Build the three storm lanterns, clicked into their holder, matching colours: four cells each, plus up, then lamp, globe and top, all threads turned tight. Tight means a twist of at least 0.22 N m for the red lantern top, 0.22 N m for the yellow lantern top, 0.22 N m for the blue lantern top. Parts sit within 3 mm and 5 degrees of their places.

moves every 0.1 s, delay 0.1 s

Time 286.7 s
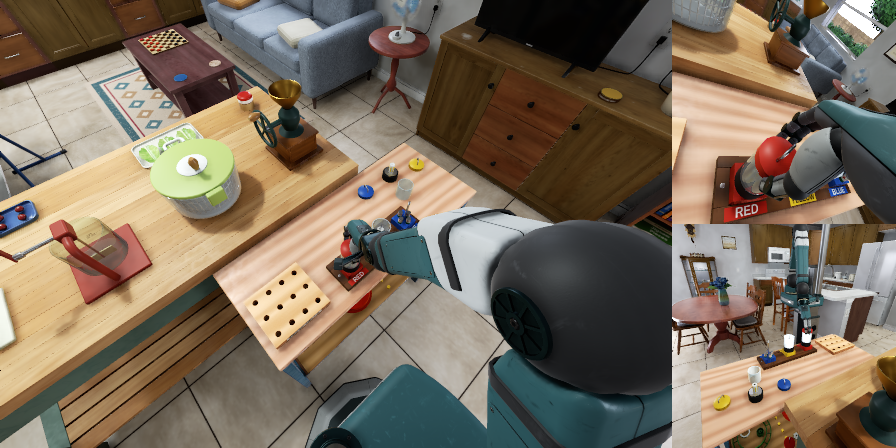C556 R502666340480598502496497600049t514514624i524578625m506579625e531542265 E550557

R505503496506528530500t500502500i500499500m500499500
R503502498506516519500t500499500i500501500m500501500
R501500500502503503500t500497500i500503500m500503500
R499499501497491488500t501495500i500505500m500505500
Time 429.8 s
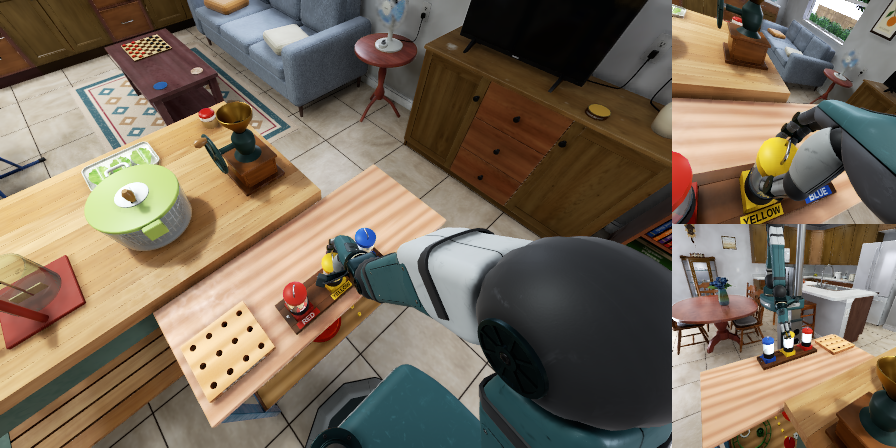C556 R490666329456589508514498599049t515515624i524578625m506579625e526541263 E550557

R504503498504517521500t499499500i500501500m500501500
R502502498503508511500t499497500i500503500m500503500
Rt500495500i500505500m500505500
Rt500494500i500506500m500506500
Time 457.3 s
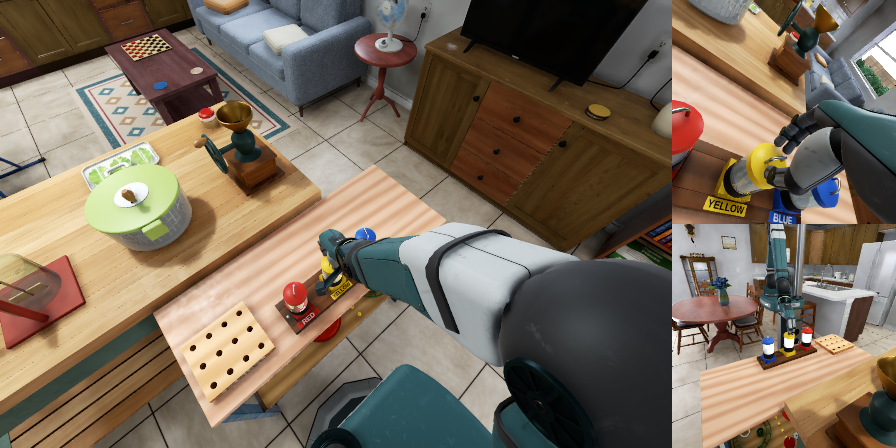C556 R490661330499600503458497591035t515522624i524572625m506572625e527538256 E550557

Rt500498501m500501500
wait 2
R500501500
R500504500
R500507500
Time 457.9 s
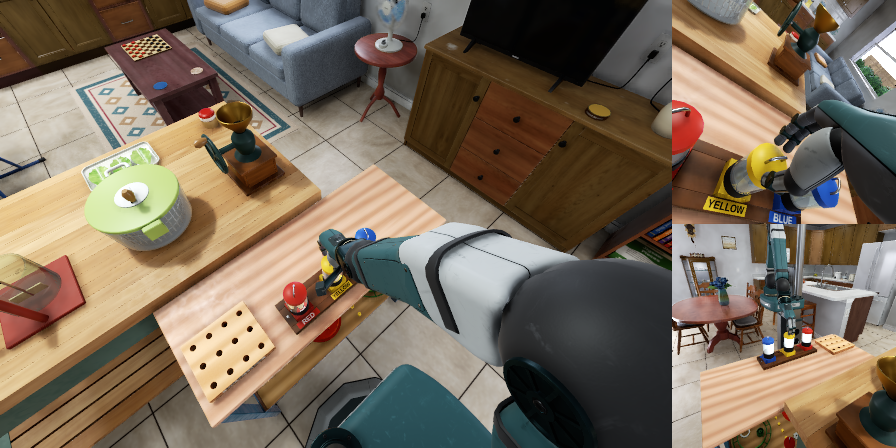C556 R490661330499600503458497591038t515520625i524573625m506573625e527538257 E550557

R500509500
R501511499
R501515499t500501499
R501518499
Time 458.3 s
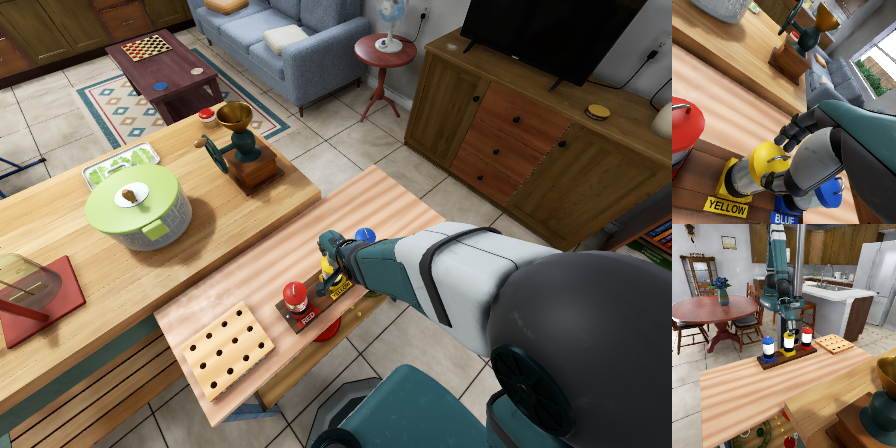C556 R489663330498600504458496591039t515519625i524573625m506574625e526539259 E550557

R500521499m500498500
R501522499t501507500i499497500m500497500
R501522499
hold
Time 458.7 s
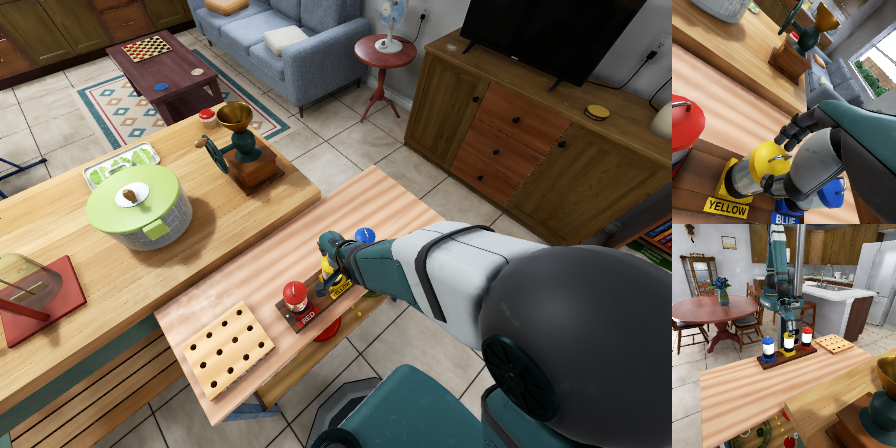C556 R489664331498600504459495591042t515518623i524573625m506576624e525540261 E550557

Ri500497499
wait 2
R501517498
R501511498
R500506499
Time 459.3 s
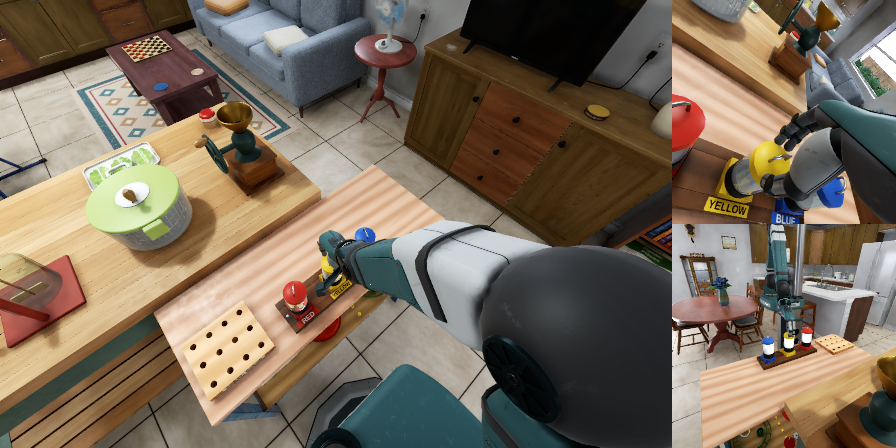C556 R489663331498600504459496591041t515518623i524573625m507576624e526539260 E550557

R500502499t500505500m500497500
Rt500501500i500499500m500499500
Rt500498499i500501500m500501499
Rt500496499i500504500m500504499
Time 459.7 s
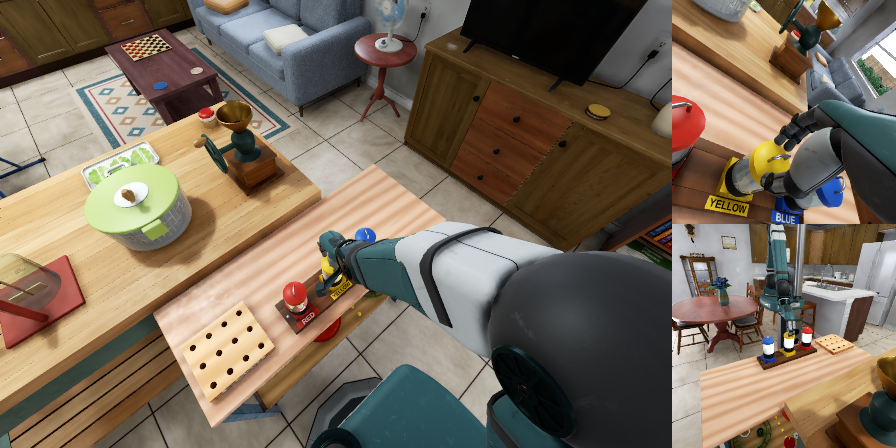C556 R490663330499600503458497591040t515519624i524573625m507576625e526539258 E550557

Rt500494500i500506500m500506500
Rt500490501i500512500m500507500
Rt500490501i500512500m500505501
Ri500506500
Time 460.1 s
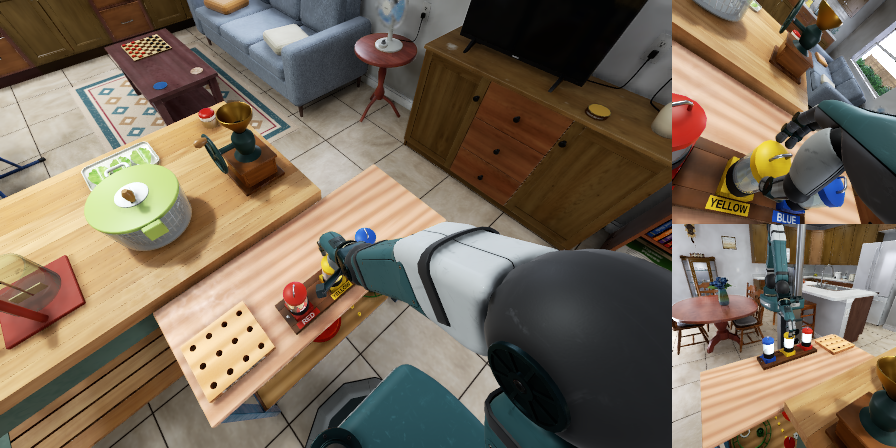C556 R490664330499600503458497591053t515512624i524580625m507582625e526539258 E550557

Rt500499500i499500500
Rt500502500i500498500
hold
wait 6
R500503500
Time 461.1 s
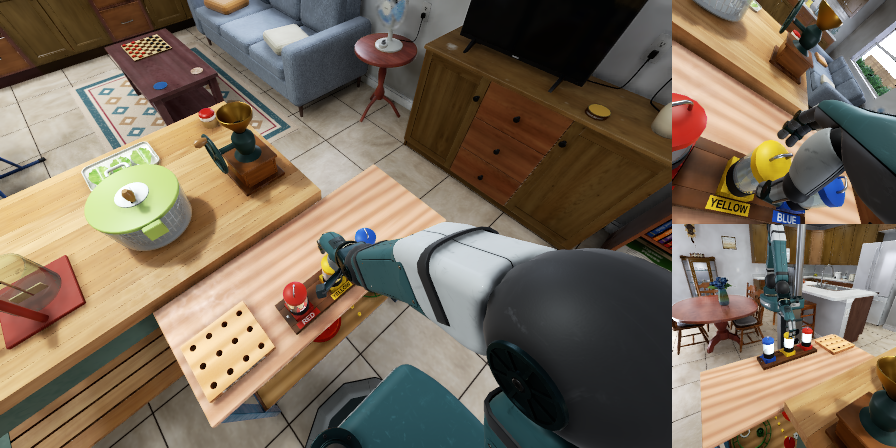C556 R490664330499600503458497591061t515508624i524585625m507584625e526539259 E550557

R500506500499500500500
R500507500
R500507500499500499500t500506500i500494500m500495500
hold
